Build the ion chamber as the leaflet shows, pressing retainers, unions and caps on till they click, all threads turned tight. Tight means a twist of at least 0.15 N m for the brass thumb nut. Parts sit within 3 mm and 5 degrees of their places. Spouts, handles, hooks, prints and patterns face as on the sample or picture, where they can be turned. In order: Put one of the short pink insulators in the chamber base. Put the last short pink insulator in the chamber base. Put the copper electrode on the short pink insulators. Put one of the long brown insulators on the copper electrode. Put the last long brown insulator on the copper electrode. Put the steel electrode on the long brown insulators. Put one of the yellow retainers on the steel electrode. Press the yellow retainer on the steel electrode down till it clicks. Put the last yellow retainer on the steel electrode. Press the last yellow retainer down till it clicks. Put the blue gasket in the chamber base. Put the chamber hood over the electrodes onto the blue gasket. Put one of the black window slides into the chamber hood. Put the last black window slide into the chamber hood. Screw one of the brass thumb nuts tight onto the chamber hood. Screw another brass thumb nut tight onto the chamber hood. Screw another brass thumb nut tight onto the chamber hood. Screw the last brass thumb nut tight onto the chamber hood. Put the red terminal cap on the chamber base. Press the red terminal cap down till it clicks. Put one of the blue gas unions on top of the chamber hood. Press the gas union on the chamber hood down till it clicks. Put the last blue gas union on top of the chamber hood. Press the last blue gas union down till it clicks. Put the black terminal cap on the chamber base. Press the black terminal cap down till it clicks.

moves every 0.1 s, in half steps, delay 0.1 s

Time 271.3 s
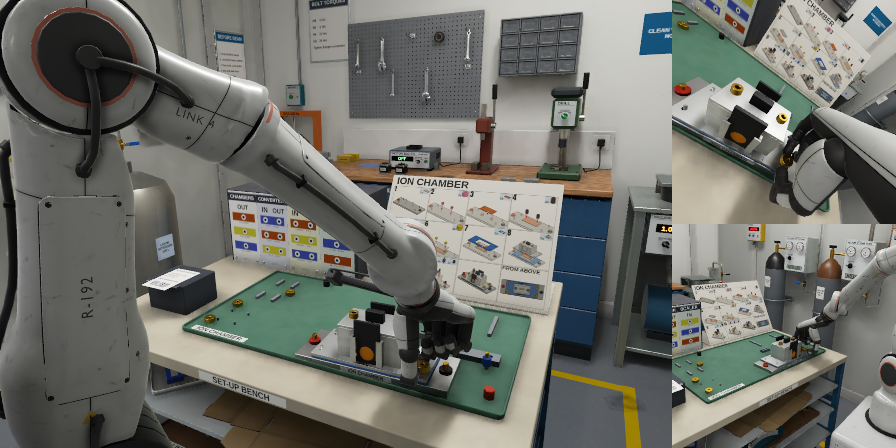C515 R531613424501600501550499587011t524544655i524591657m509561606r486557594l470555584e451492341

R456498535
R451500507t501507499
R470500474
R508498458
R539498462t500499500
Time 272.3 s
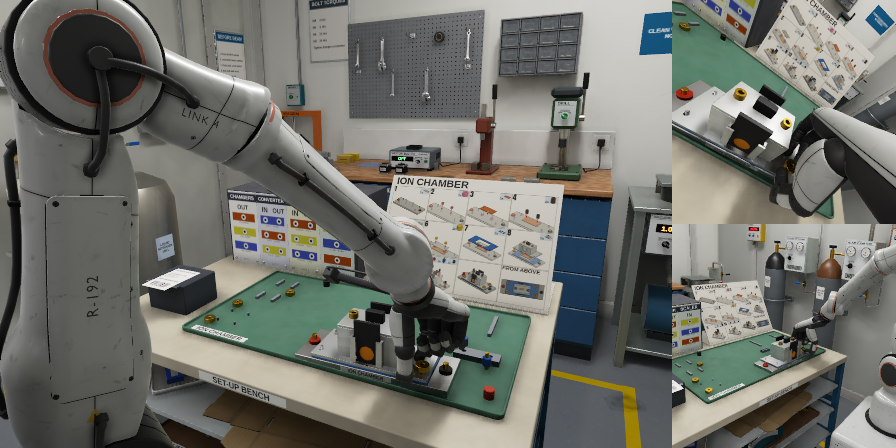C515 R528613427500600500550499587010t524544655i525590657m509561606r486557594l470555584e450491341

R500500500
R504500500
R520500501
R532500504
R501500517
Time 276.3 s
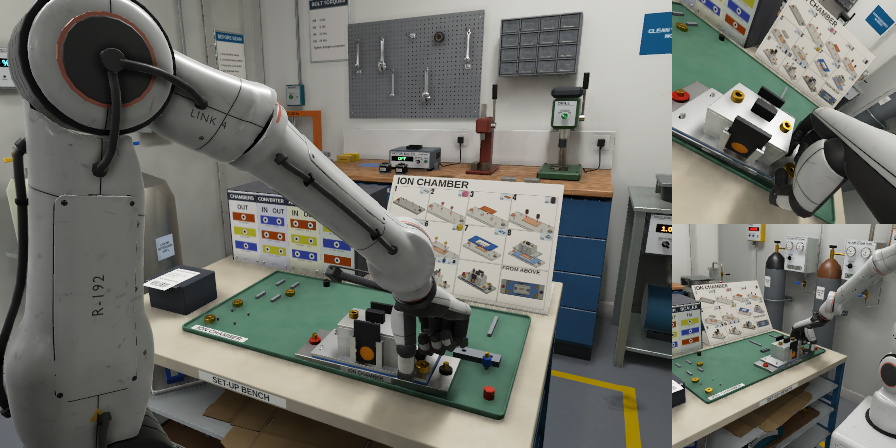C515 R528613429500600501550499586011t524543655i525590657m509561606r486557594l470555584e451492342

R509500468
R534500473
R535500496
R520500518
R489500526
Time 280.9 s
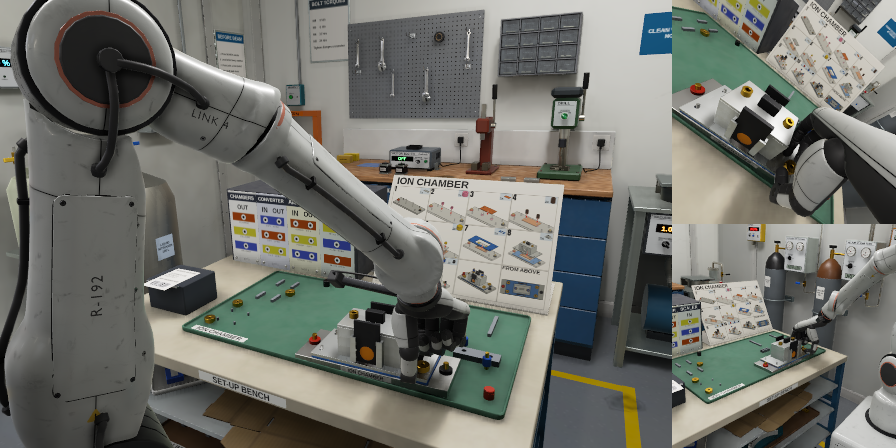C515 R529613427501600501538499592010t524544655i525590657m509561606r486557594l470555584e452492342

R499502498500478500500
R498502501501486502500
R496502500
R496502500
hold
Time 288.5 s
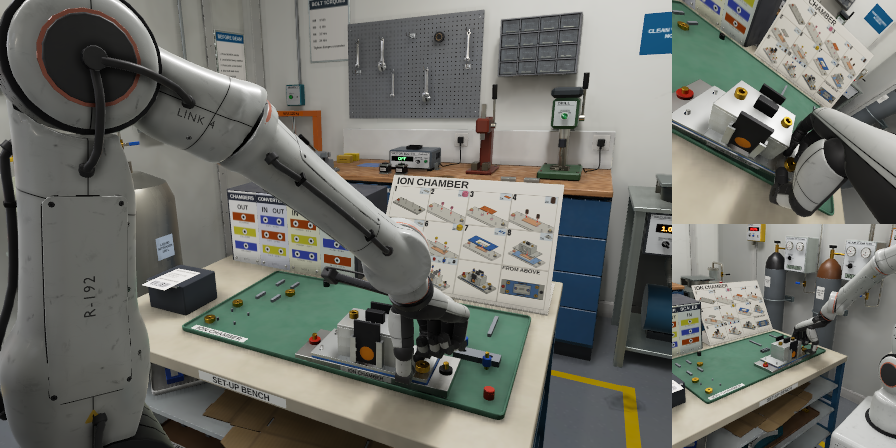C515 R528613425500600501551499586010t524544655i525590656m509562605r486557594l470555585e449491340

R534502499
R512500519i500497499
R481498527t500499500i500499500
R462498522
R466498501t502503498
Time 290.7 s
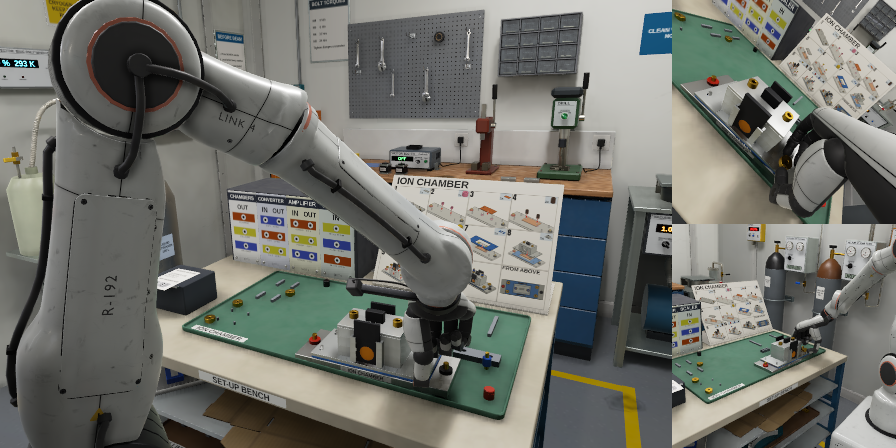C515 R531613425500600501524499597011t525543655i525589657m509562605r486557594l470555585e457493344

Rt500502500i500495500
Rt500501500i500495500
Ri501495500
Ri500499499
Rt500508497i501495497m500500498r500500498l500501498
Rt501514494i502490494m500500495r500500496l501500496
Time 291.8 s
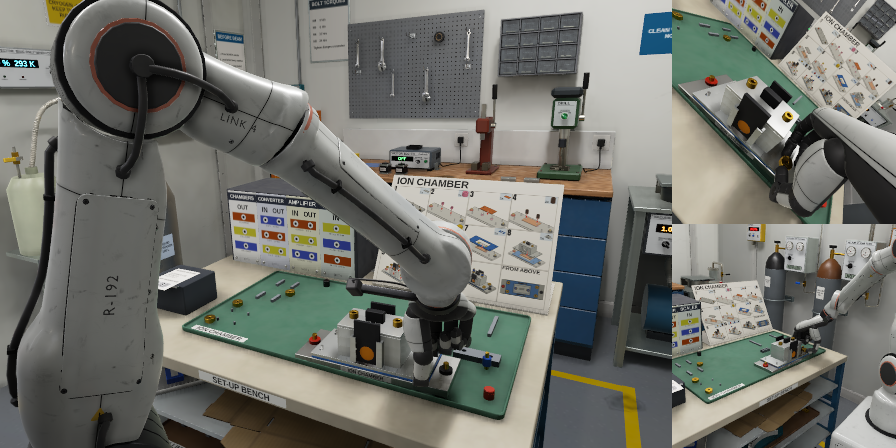C515 R531614425500600501527499596006t525545654i527583655m509562598r486557588l470557579e457493344

R502498499499528498500i502487494m500500496r499501496l500500497
R502498499500528500500m500500496r499501496l500501497
R502498499500530500500m500500496r499501496l500501497
R502498499499530498500
R501500497499528498500t502516493m500502498r500502498l500501498
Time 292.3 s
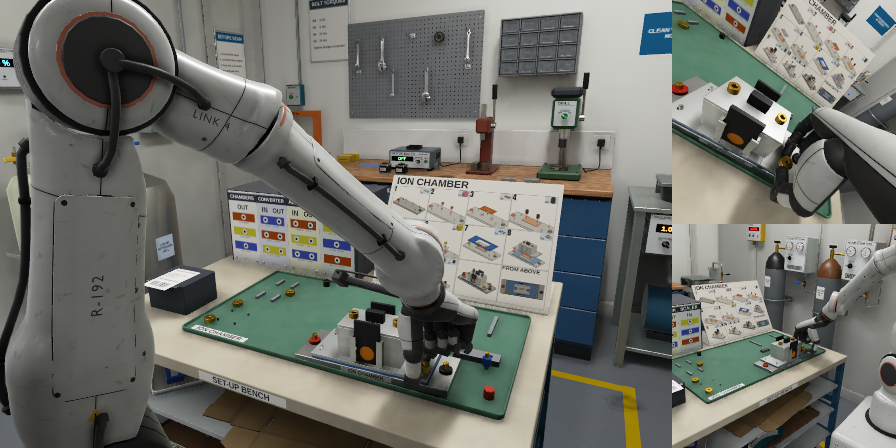C515 R531614425500600501551499586006t524545654i526583656m509562592r486558582l470558574e452492342

R501500497500526500500
R501498497500522500500
R501498497500522500500m500500499r499502499
R501500497498522501500
R501500497498520501500
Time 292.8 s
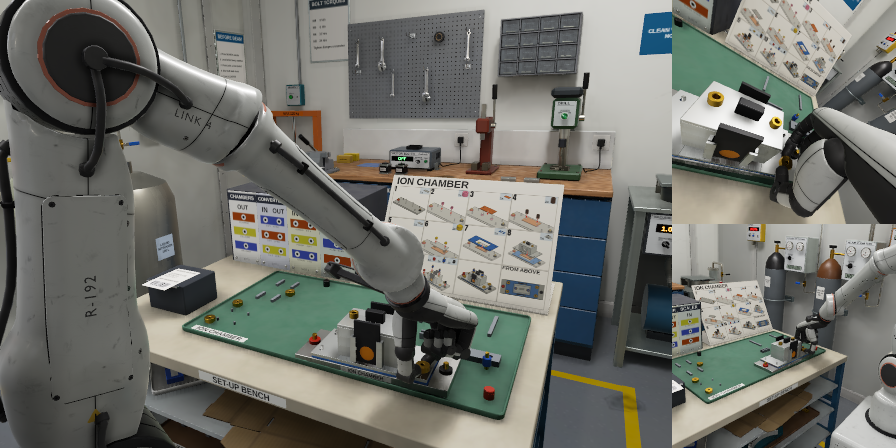C515 R532614425500600501570499571007t525546654i526583656m509564589r486560580l469559572e449491341

R501498497500514500500
hold
hold
hold
R500500500t501510496i501492496
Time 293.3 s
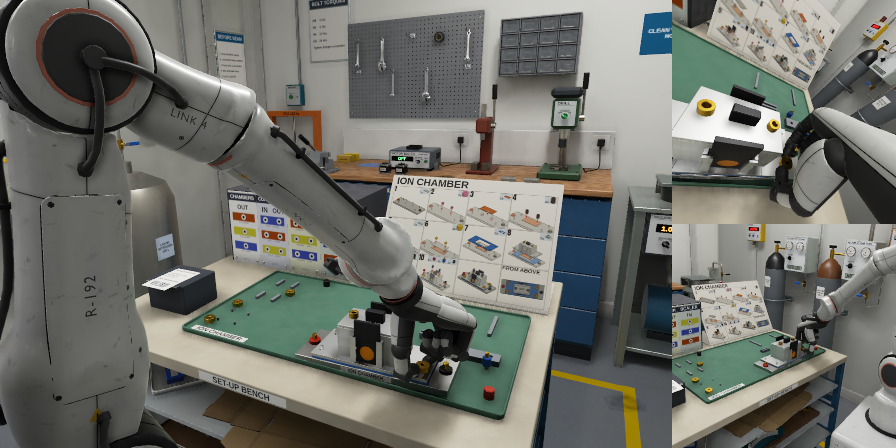C515 R532614425501600501577499564006t525546654i526583656m509564589r485561579l469559572e448491341

Rt500502499i500498499
R497498499500492500500t500499500i500501500
R499498498498484501500t500499500i500501500
R499498498498480501500t500498500i500501500
R499496498501478502500i500501500
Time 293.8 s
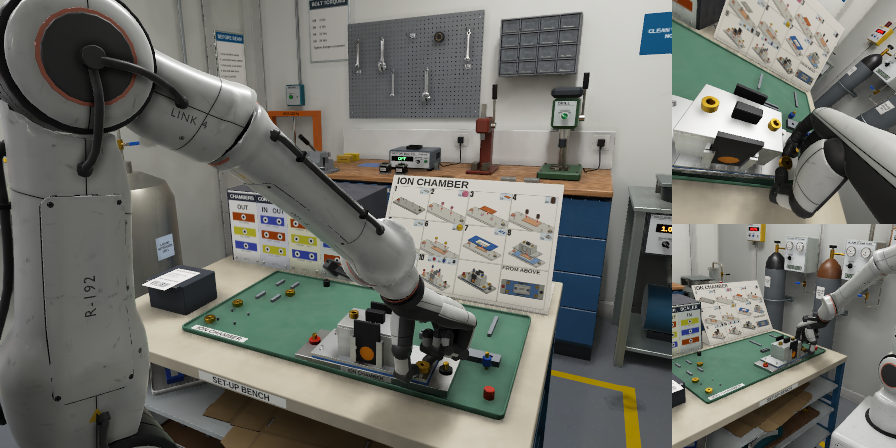C515 R532613425501600500573499568009t525544655i526585656m509564589r485561579l469559572e448491341

R499496498503478501500t500498499i500501499
R497496499500476500500t500499500i500501499
R499498498500472500500t500501500
R500498500501468502500r501500500l499500500
R500500500501466502500
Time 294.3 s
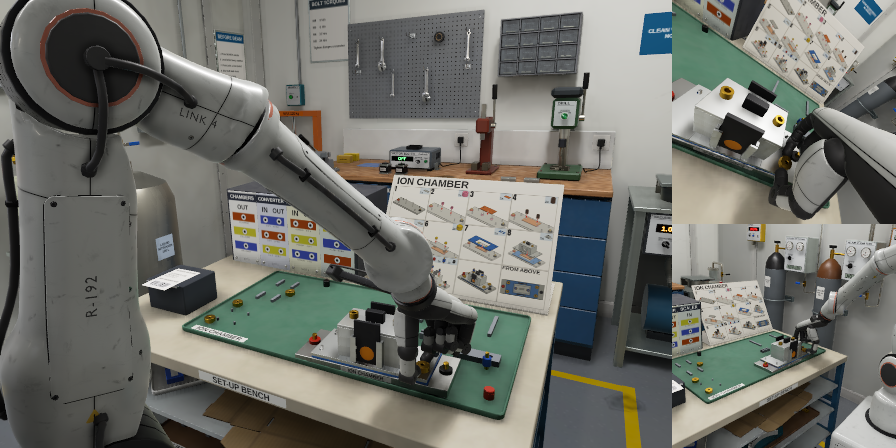C515 R531613425501600500556500583012t525542654i526587656m509564589r485561579l469559572e450491341

R500502500500456500500
R500504500502454499500i500502500m500498507r500500504l501498505
R500502500503472501500i499502500m500499508r499499505l501499504
R499500498501490502500t500501500m500499508r499498504l501499503
Rm500500505r499499503l501500502
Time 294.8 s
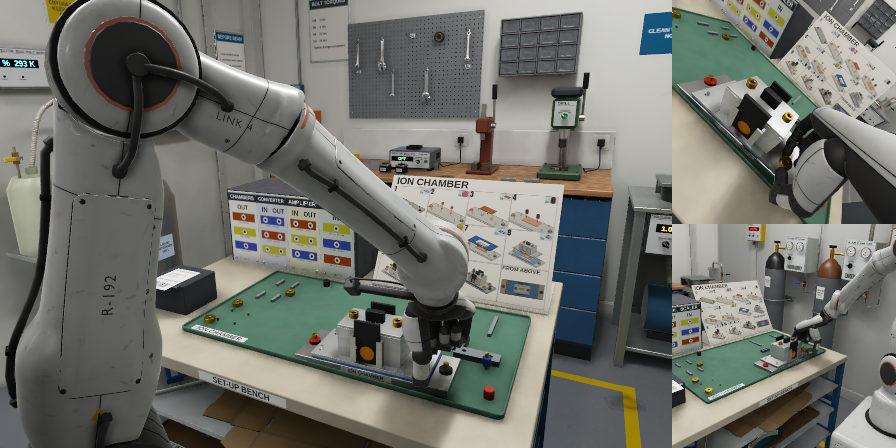C515 R531614425501600501525499597011t525543654i526589656m509562595r486560583l468558576e457493344

Rr500499503l501500502
R500500500500500500500m500500501l501500502
Rr500499502l501500502
Rr500499502l501499502
R502498499t499500500
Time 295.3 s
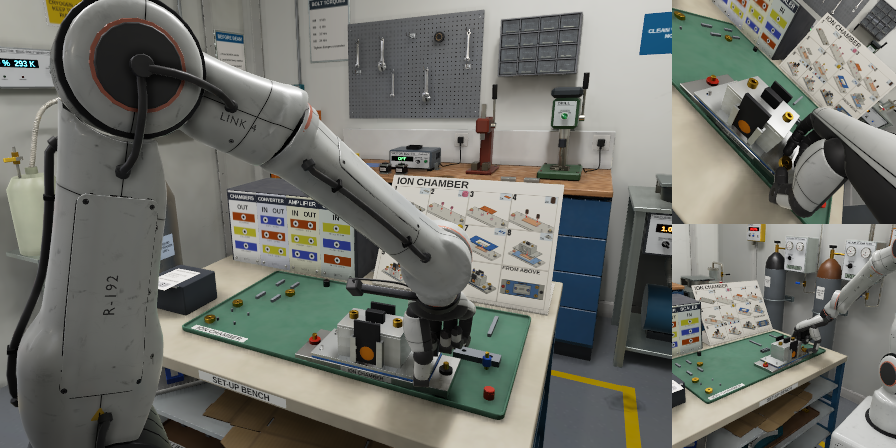C515 R531614425500600501524499597011t525544654i525589656m509562599r486558587l469557579e457493345

R503498501i500497501m500500506r500499506l501498506
Ri500496501
R500500500i500496500
Ri501495500
Ri501495500
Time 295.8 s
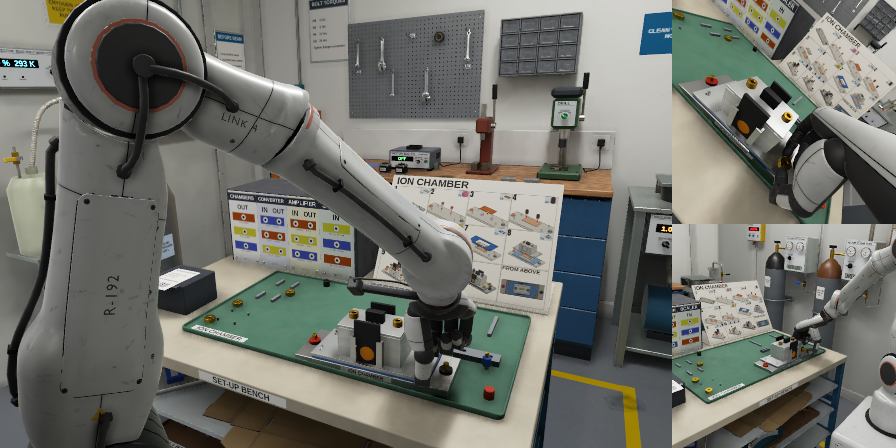C515 R532614425500600501524499597010t525543655i525586656m509562605r486557594l470555585e457493345

Ri500499500
Rt500508497i500495497m500500498r500500498l500501498
Rt501514495i502490494m500499495r500500496l501500496
R500500500500502500500t502517493i503486492r500500496l501501496
R500498500500514500500m500500495r500500496l501501496
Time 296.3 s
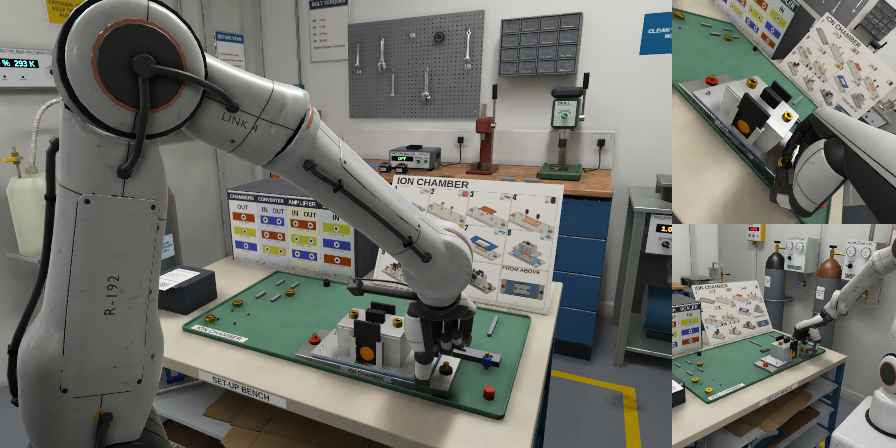C515 R532614425500600501524499597006t525545654i526583656m509561602r486557591l470555582e457493345

R500498500500524500500t502516494i502486494m500500495r500500496l501501496
R500498500500528500500t502516494r500501496
R502498499499528498500m500500496r500501496l500501497
R501498497499528498500m500500496r500501496l500501497
R499500498499528498500
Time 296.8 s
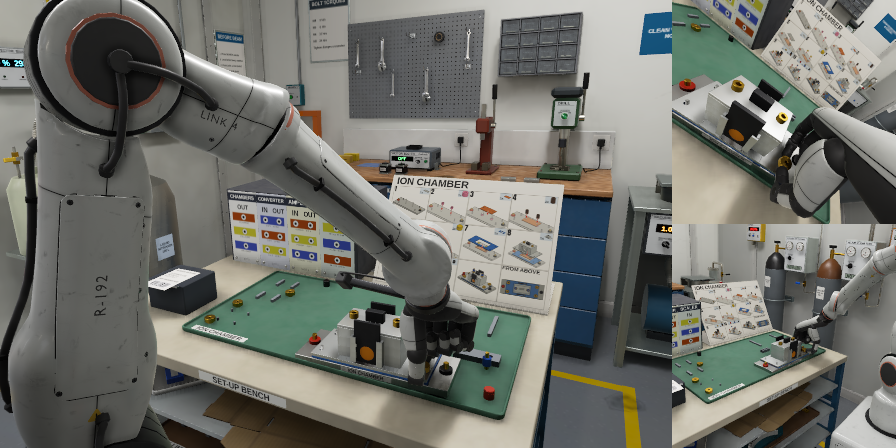C515 R532614425500600501545499589006t524545654i526582656m509561595r486558585l470557577e454492343

R499500498500528500500m500501496r500501496l500501497
R501500497500528500500
R501500497500526500500
R499500498499524498500m500502499r499502498l500501499
R499500498500522500500
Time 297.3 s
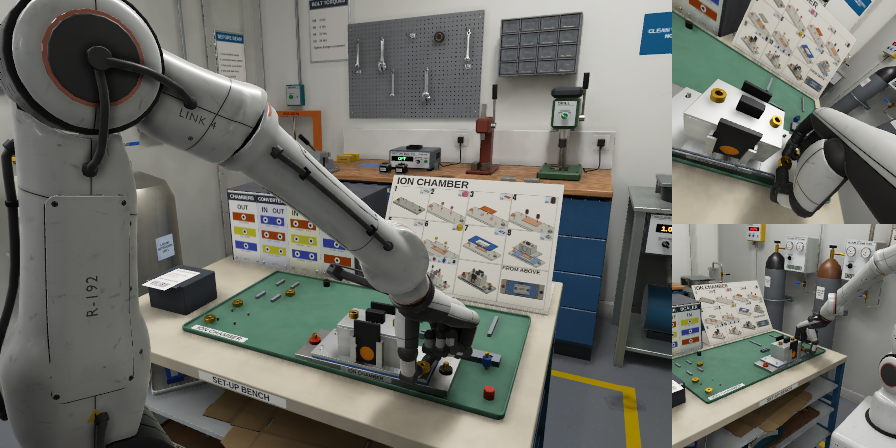C515 R532614425500600501566499575006t524545654i526582656m509562590r486559581l469558573e450491341

R499500498500522500500
R501500497498520501500
R502498499498512501500
R502498499500504500500
hold
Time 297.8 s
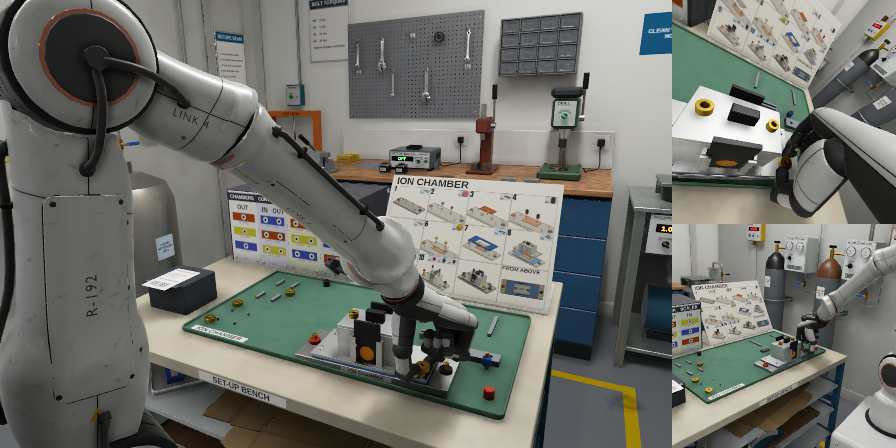C515 R532614425500600501577499564007t524545654i526582656m509564589r486560579l469559572e449491341

hold
Rt502513495i502490495
Rt501504499i501496499
Rt500499500i500501500
Rt500499500
R499500498t500499499i499502499
Rt500498499i499502499
Ri500502500
hold
Rt500501500i499503500m500498506r500500504l501498503
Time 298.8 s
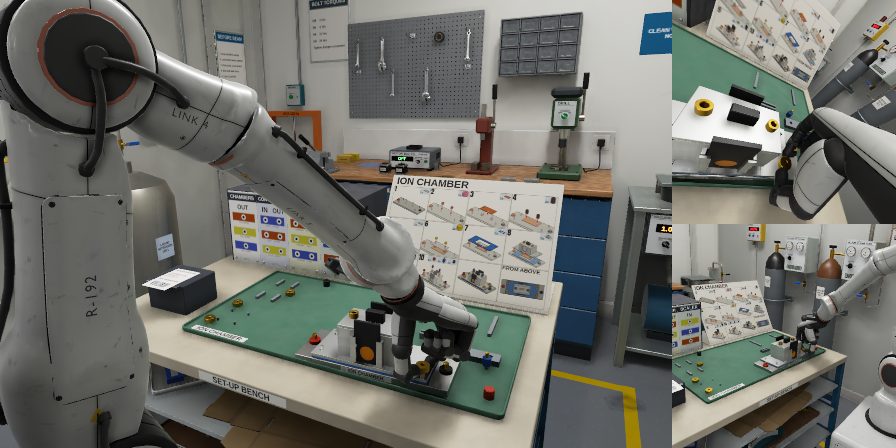C515 R532614425500600501577499564013t524541654i525586656m509564589r486560579l469559572e448491341

Rt500503500m500499508r500498505l500498504
Ri500502500m500500508r500496506l501497508
Rt501502501m500500508r500498508l500499505
Rm500498505l500500504
Rm500499504r500501505l501500502
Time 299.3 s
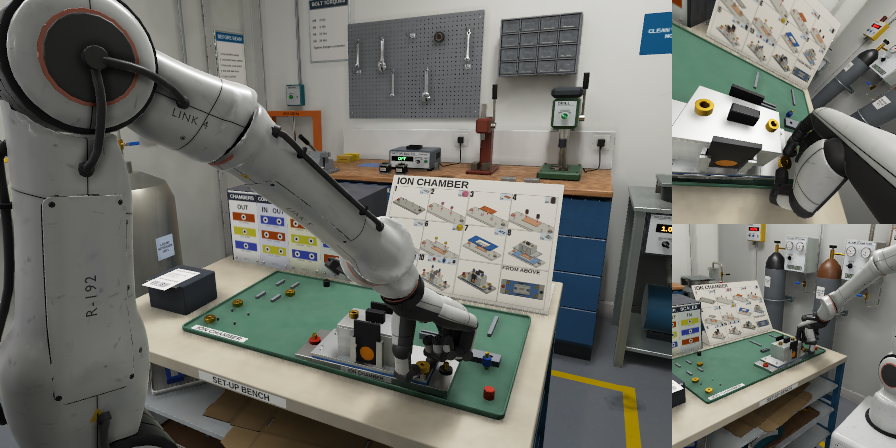C515 R532614425500600501577499564011t524543655i525589656m509562601r486557589l469556580e448491341

R499498498500492500500r500500502l501500502
R497498499500482500500
R497496499500478500500l501499501
R504498498500478500500
R513498499500478500500m499500501r500500501
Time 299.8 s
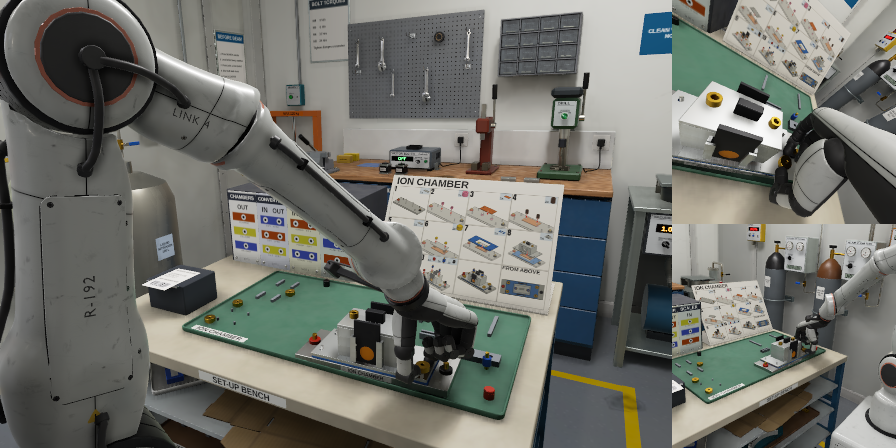C515 R532613425501600501568499573010t525544655i525589656m509562603r486557592l470556583e449491341

R520498501500478500500l500500501
R511496506502478499500t499501499
R483498518502480499500
R466498516500484500500t499504498
R467498499
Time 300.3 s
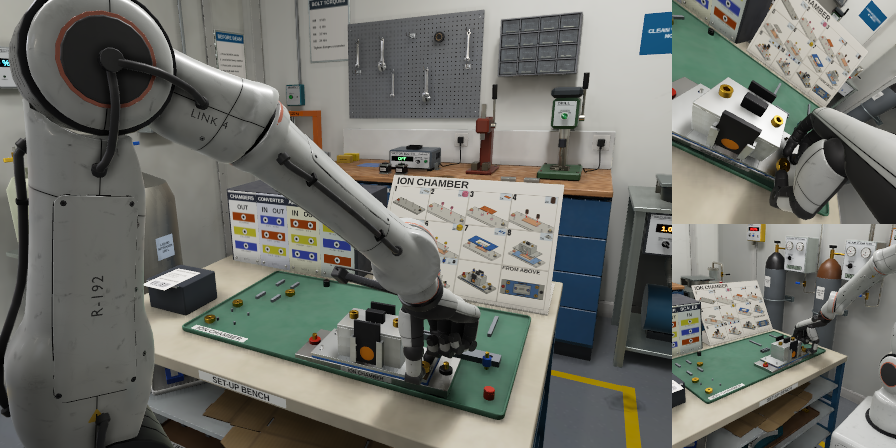C515 R531613427501600501553499585014t523540655i525589656m508562604r486557593l469556584e452492342

R491500478t501505499
R520500470t501501500m500500501
R537498480
R533500501t500499501
R508500520
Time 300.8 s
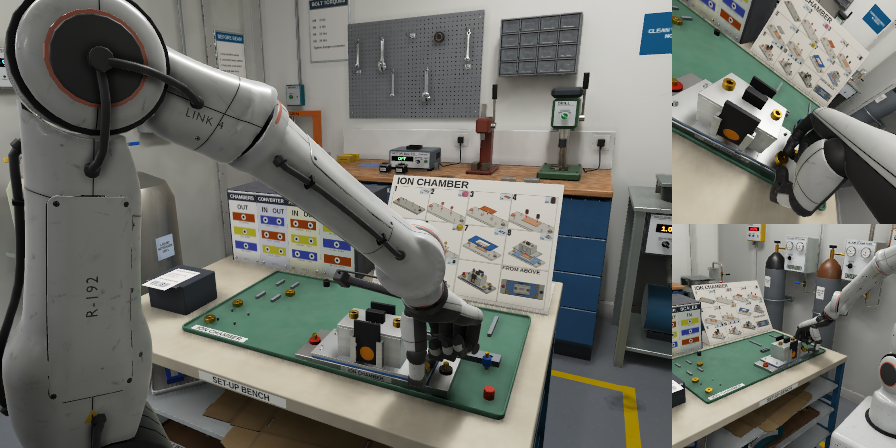C515 R534613423501600501551499586009t524545654i525590657m509562604r486557593l469556584e451492341

R477500529m500500501r500500501l501500501
R460498519
R465500499t504504499
R490500480t503504498
R520498470t501501499
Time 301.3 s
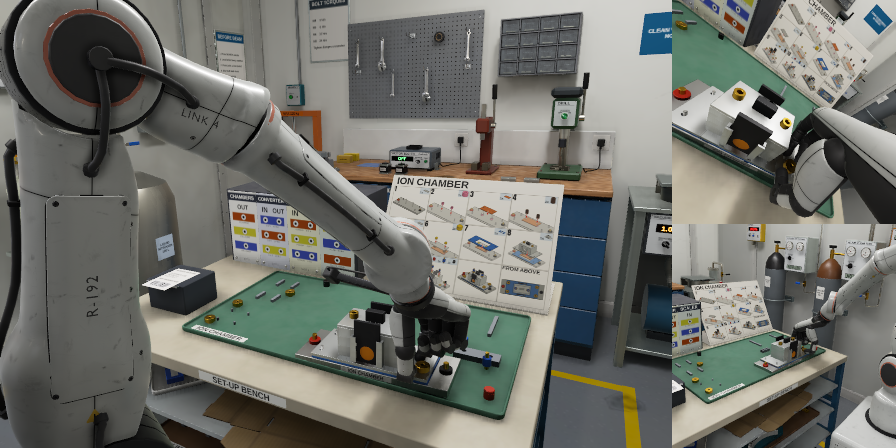C515 R529613426501600501551499586010t525544655i525589656m509561605r486557594l470556584e450492341

R537498480
R533500501
R508500520
R477498529
R461498521
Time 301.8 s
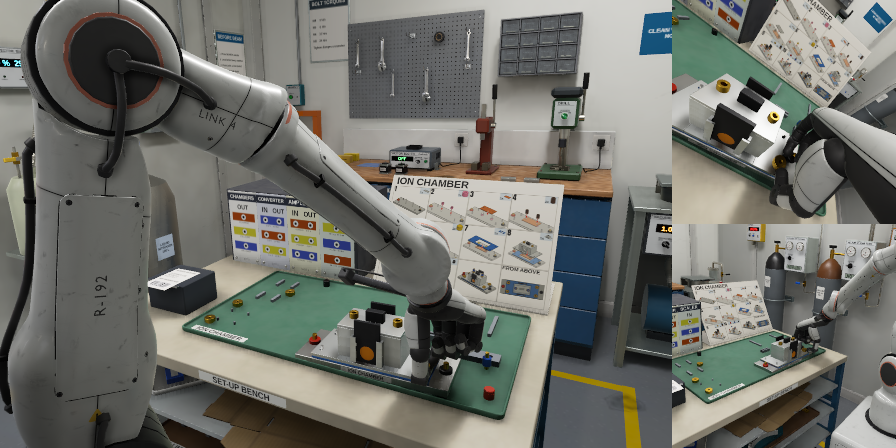C515 R534613425500600500551499586013t523541655i525589656m509561605r486557594l470556584e453492343

R467500499
R491500478
R520498470
R529498481500496500500
R513500501500484500500
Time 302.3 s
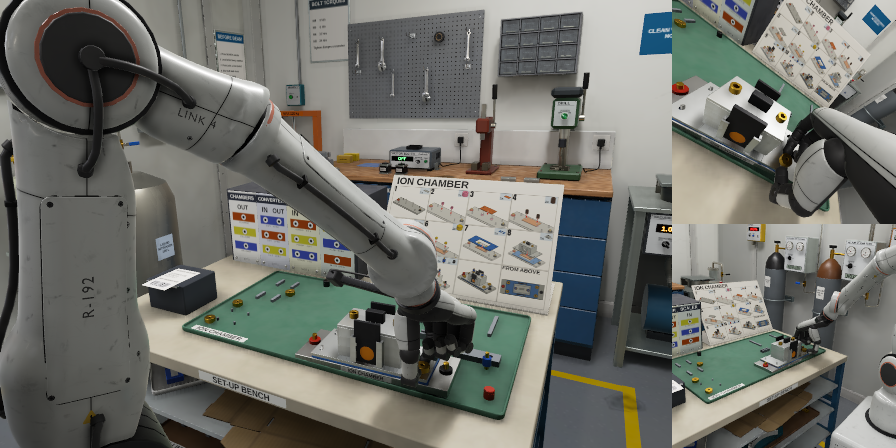C515 R532613423501600501551499586011t525544654i525591657m509561605r486557594l470556584e450491341

R495500515500476500500
R492500512500474500500
R497500503500474500500
R500502500501474502500
R500502500501480502500t499500500
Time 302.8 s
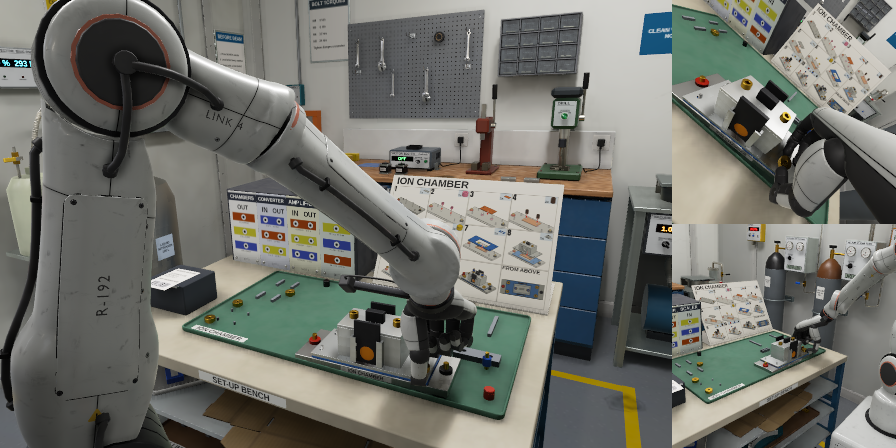C515 R532613425501600500531499595010t525544654i525589656m509561605r486557594l470556584e454492343

R500502500
R499500498500498500500
Rt499500501
hold
R500500500
Ri499500501
hold
Rt500501500
R503500501t501501499
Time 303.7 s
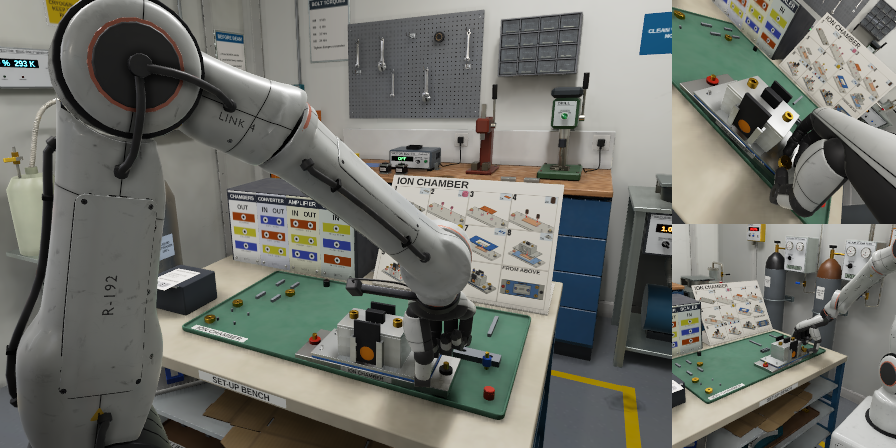C515 R532613425501600501524499597010t524543655i525589656m509561605r486557594l470556584e457493344

R503502503501498502500i500498500
Ri500495500
Ri501495500
Ri501495500
Ri501495500
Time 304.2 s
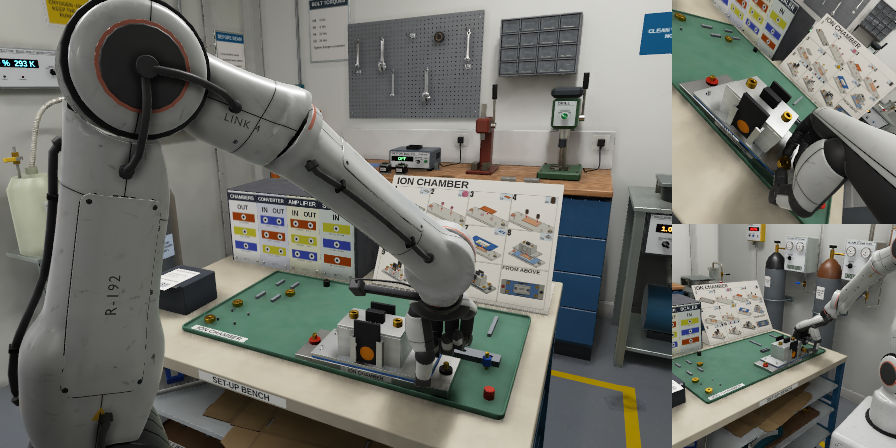C515 R532614426500600501523499597009t525542655i526585656m509561605r486557594l470556584e458493345

Rt500506498i500496498m500501499r500500499l500500499
Rt500513495i501491495m500500496r500500496l500500496
Rt501518492i502487492m500500495l501500496
Rt501517493m500500495r500500496l501501496
R500498500500510500500t502517494i503486494m500500495r500500496l501501496
R500498500500522500500m500500496r500500496
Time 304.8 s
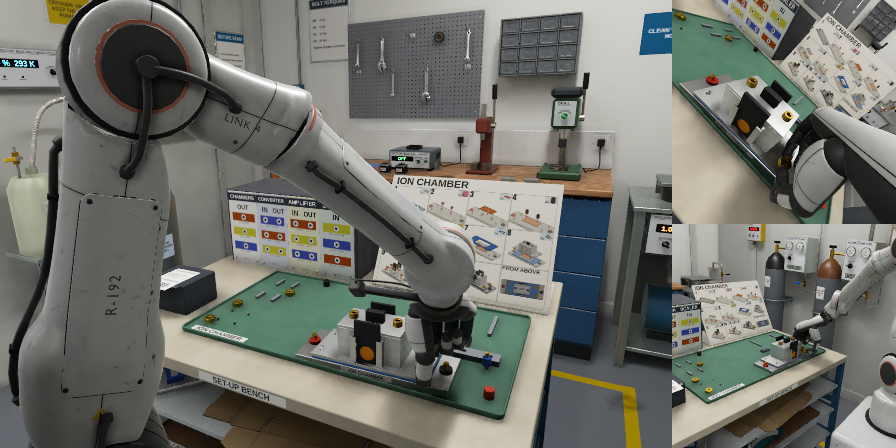C515 R532614425500600501524499597006t524545654i526583655m509562599r486557589l470556580e458493345

R500498500499528498500m500500496r500501496l500501497
R500498500499530498500m500500496r500501496l500501497
R500498500500530500500t504517493m500500496r500501496l500501497
R502500499500528500500m500500496r499501496l500501497
R500500500499528498500
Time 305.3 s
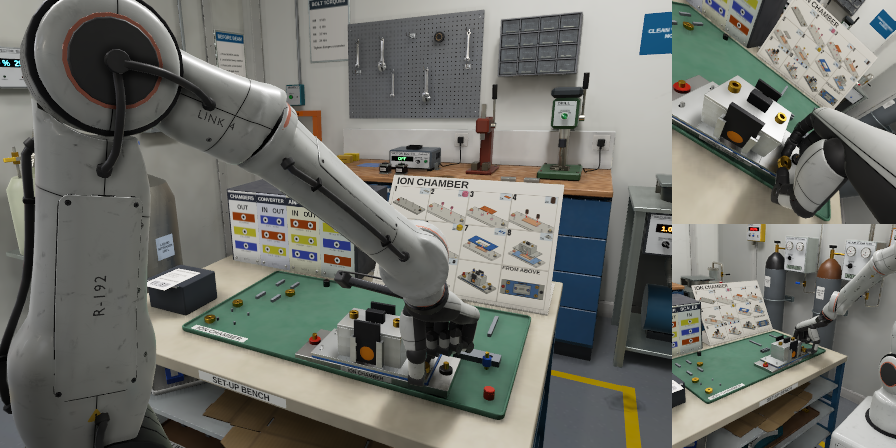C515 R532614425500600501549499587006t523545654i527582656m509562592r486558583l470558574e453492343

R500498500499528498500m500502498r499502498l500501498
R500500500500526500500
R502500499500524500500
R500500500500522500500t505517493m500501499r500502499
R500500500499522498500
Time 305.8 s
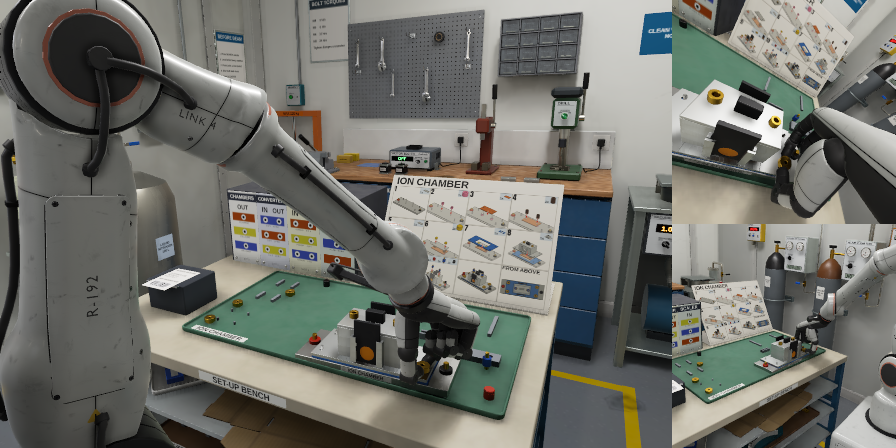C515 R532614425500600502568499573007t523545654i527582656m509564590r485560580l469559572e450491341

R500500500497522499500
R500498500498514501500
R502498499500506500500
hold
hold
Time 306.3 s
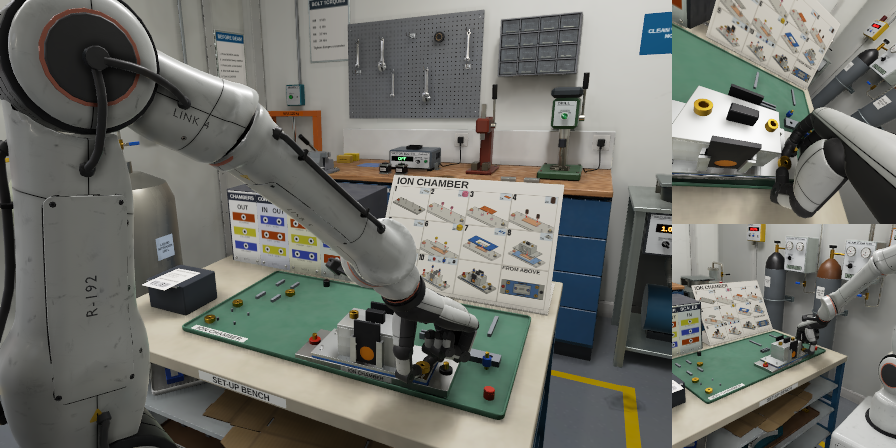C515 R532614425500600502577499564007t524545654i527582656m509564589r486561580l469559572e449491341

Rt504515494i501489494
Rt502507498i500495498
Rt500499500i501500500
Ri501501500
R500500500t500499500i500501500
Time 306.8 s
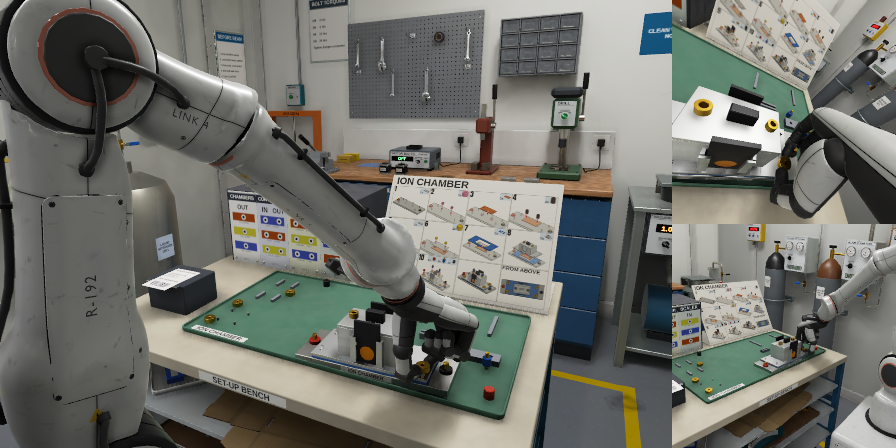C515 R532614425500600502577499564010t524543655i527583656m509564589r486561580l469559572e449491341

Rt500499499i499502499
Rt500498500
Ri500502500
hold
hold
R497498499500492500500t501499499
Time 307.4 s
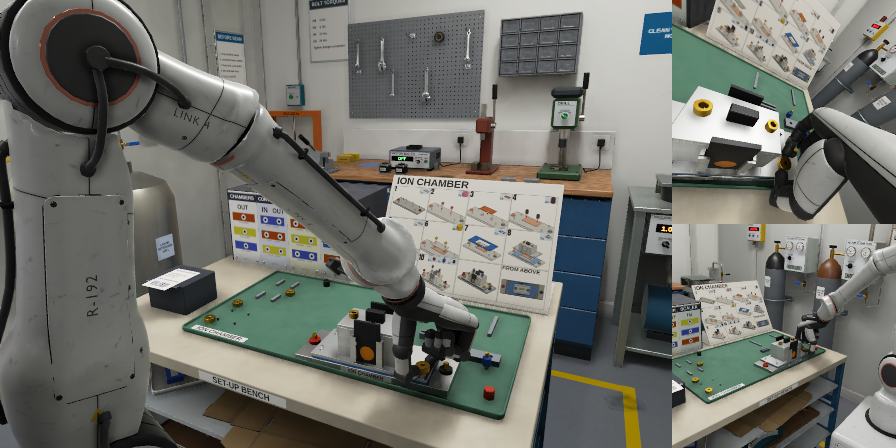C515 R532614425500600501577499564013t523540655i527586656m509564589r486561580l469559572e449491341

R495498498500482500500r501500500l499500500
R497496497500478500500t501501500i500501500m500499502r501499501l500499501
R503496497500478500500t500503500i499502500m500498507r501497504l500498505
R513498499500476500500t500503501i499502500r499497504l501498505
R520498501500476500500r499499503l501499503
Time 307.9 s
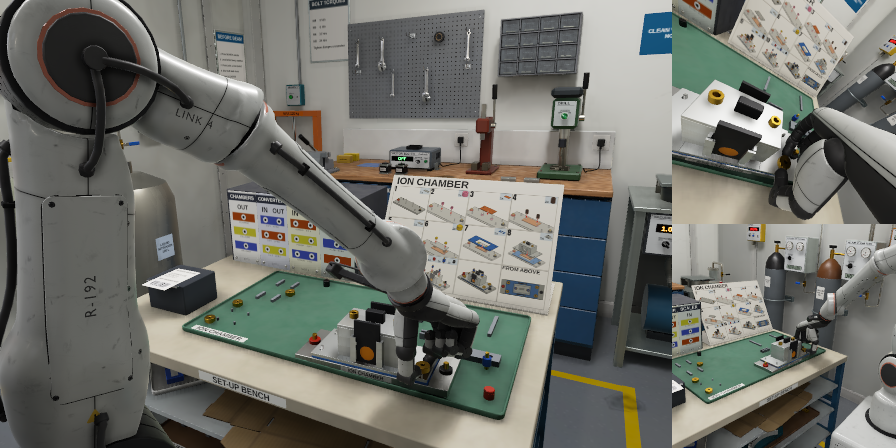C515 R532613425500600501565499576012t524542654i526588656m509563594r487559582l468557575e449491341

R508498508500478500500t500502500m500500504r499499503l501500502
R480498519500480500500l501500502
R463498515500486500500m500500502r500500503
R468498496t502506499
R495498476500498500500t501504499
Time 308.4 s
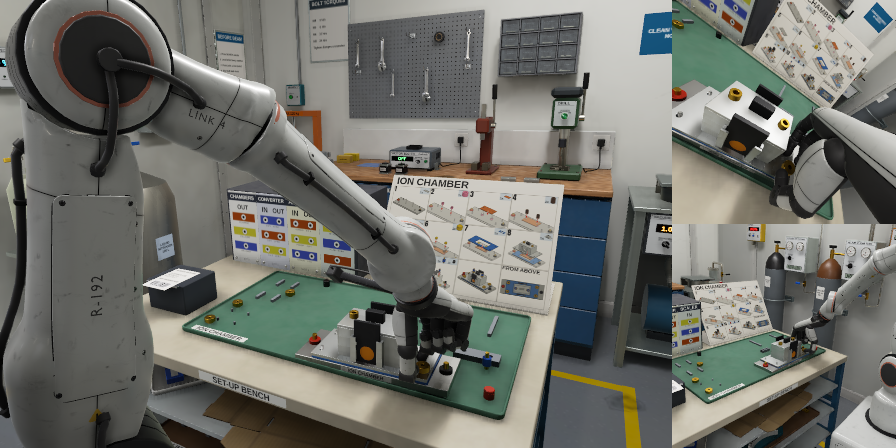C515 R529613427500600500551500586012t524543655i526589656m509562599r486558587l469557579e451492342

R524498469t500501500m500500503r500500503l500500502
R536500483t500499500i499500500m500500505l501499504
R530502505500500500500r500500503
R507500521m500500502r500500503
R475498528m500500501l500500501
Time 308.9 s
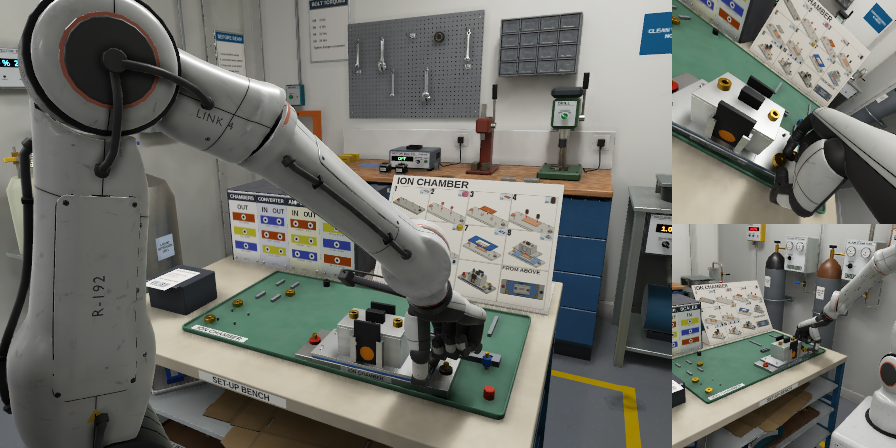C515 R535613424500600501551499586011t524543655i525590656m509562603r486558590l470556582e453492343

R460498519m500500501l500500501
R468498496t503505499
R495500476t502504499
R524500469t500501500m500500501r500499501l501500501
R538498482
